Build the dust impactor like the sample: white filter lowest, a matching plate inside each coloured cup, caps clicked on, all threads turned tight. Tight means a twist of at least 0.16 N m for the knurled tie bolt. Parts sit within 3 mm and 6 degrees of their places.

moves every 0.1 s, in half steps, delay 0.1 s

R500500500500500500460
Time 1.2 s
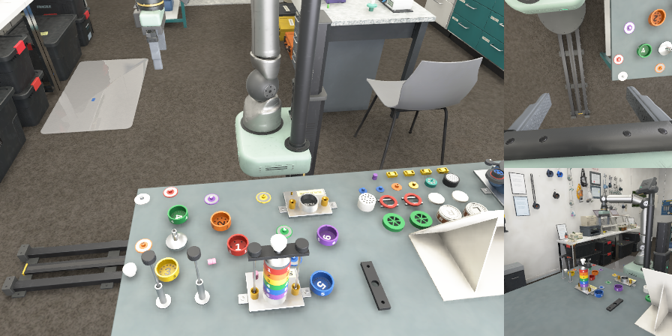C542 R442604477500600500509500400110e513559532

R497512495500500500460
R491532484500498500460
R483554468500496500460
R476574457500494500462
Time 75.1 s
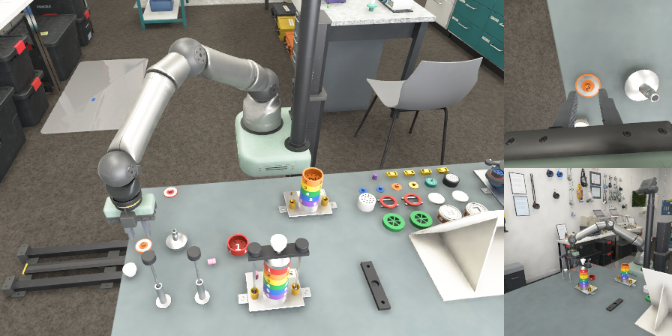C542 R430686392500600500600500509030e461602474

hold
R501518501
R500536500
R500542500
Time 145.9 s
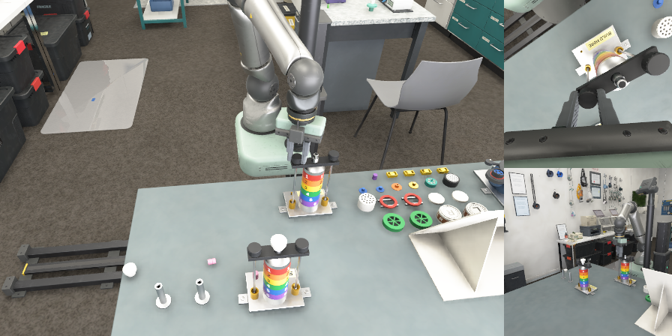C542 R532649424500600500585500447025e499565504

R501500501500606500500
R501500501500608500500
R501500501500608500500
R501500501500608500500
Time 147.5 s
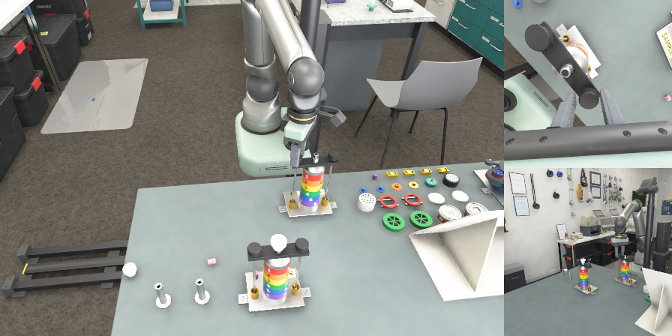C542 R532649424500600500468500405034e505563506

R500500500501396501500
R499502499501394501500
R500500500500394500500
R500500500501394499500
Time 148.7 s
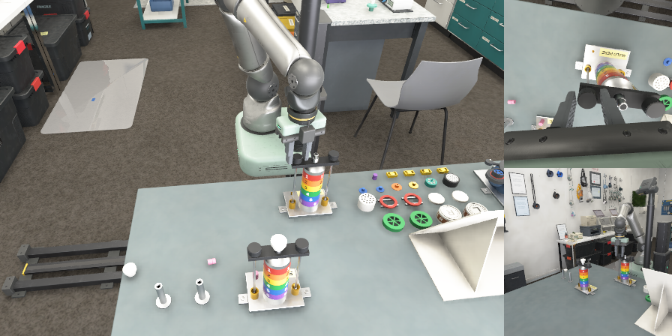C542 R532649424500600500585500552034e486570499

R500500500500396500500e447532472
R500502500500394500500
R500502500500394500500
R500500500500394500500e453542466
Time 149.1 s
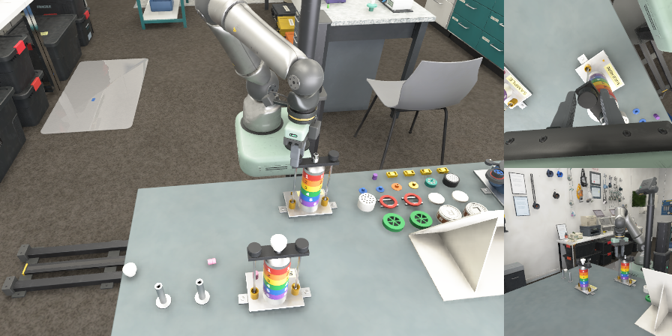C542 R532649424500600500520500598034e475577493

R500500500500394500500
R500500500500396500500
R501500501500396500500e464550462
R500502500500394500500
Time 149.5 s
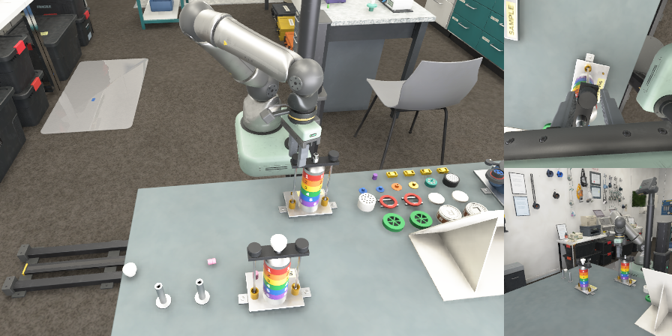C542 R532649424500600500443500582034e465588485

R499502499500394500500
R500500500500408500500e478546467
R500500500500440500500
R500500500500470500500
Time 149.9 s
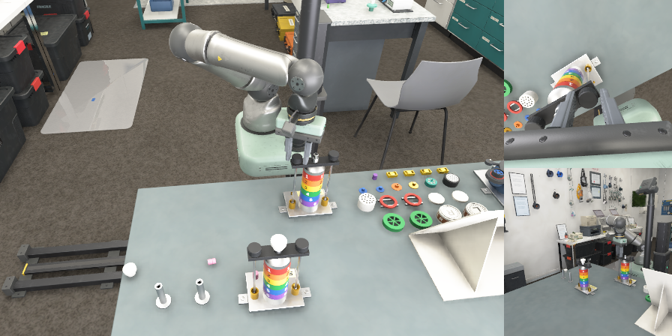C542 R532649424500600500403500522034e460597479

R501500501500488500500
hold
hold
R500500500500500500466
hold
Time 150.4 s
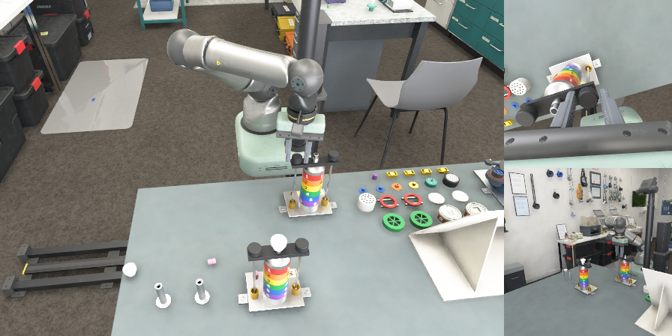C542 R532649424500600500401500514034e460598478

hold
hold
R501500499500518500500
R501500499500560500500e515472516
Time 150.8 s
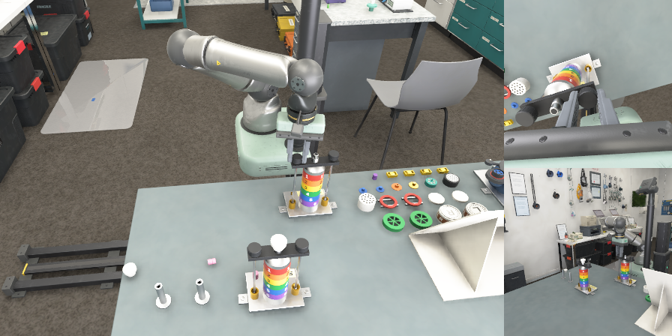C542 R532649424500600500401500515025e460597479

R501500499500596500500
R500500500500608500500e529450534
R500500500500608500500
R500500500501608501500
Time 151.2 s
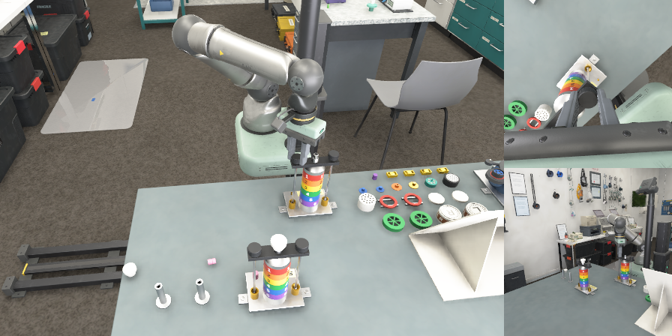C542 R532649424500600500435500576025e466586486

R500500500501608501500e543454533
R500500500500608500500
R500500500500608500500
R499500501501608501500e550462528
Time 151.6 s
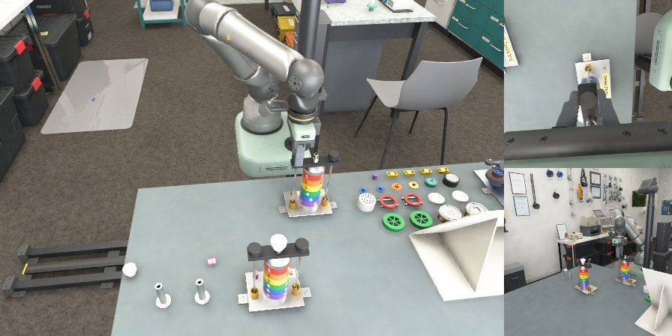C542 R532649424500600500513500599025e477576494

R499500501501608501500
R500500503500608500500
R500500503500608500500e548474521
R500500503501606501500
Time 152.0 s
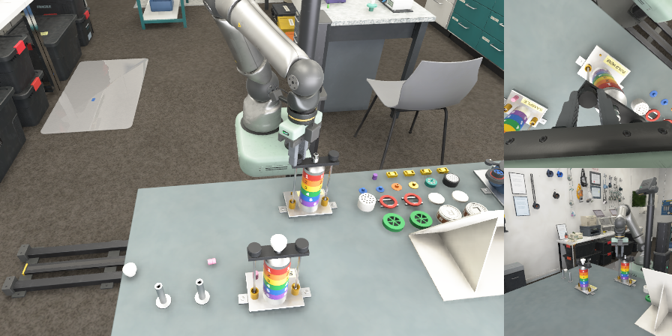C542 R532650424500600500583500556025e488569500

R500500503501606501500
R500500503500608500500
R500500503500608500500
R500500503501608499500
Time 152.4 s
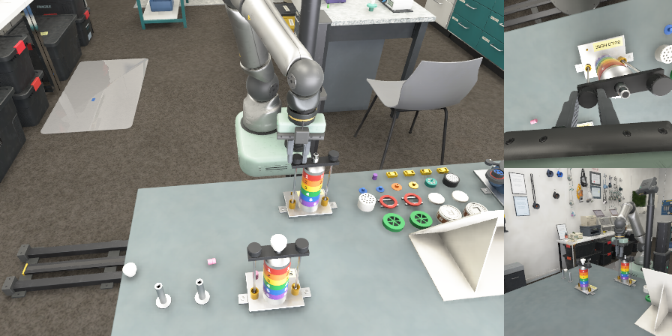C542 R532650424500600500597500477025e497565503

R501500501501608499500
R503500503500608500500
R503500503500608500500
R503500503500606500500
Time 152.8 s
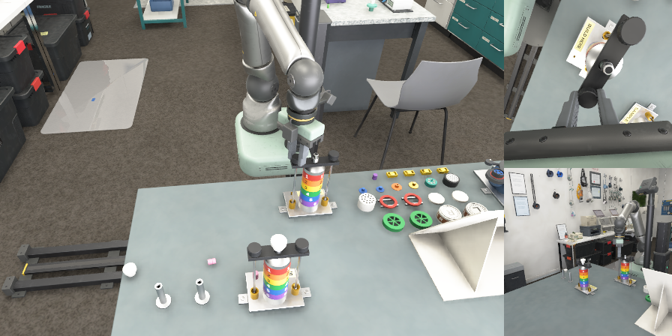C542 R532650424500600500547500412025e503564505

R501500501500606500500
R501500501500608500500
R503500500500590500500
R503500500500546500500
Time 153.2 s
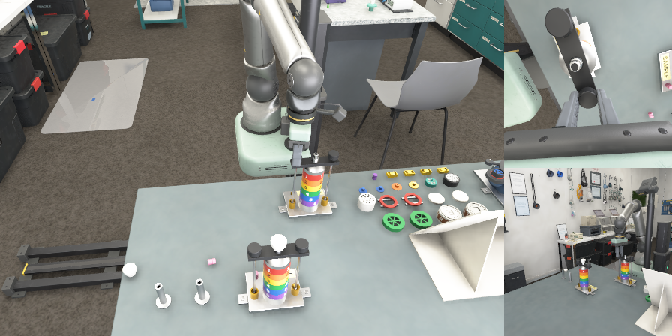C542 R532650424500600500468500405025e506564506

R503500500500514500500
hold
hold
R503500500500498500510
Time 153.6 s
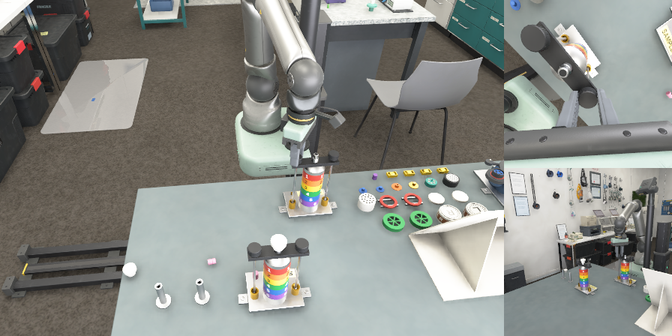C542 R532650424500600500456500410025e506564506

R503500500500498500509
hold
hold
R500500500500482500500
